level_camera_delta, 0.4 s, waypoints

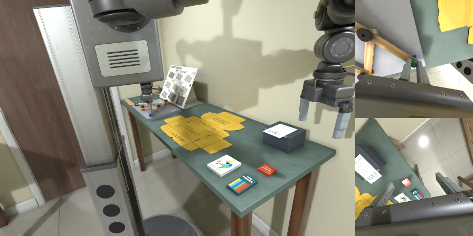R 380 261 487, 0 100 0, 13 0 -99, 110. L -218 406 1147, 0 100 0, -1 0 -100, 15. Base. Camera 1261, -4 38 92, 100 10 0

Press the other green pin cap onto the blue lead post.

R500500500 L501503497500500500485 B500500500
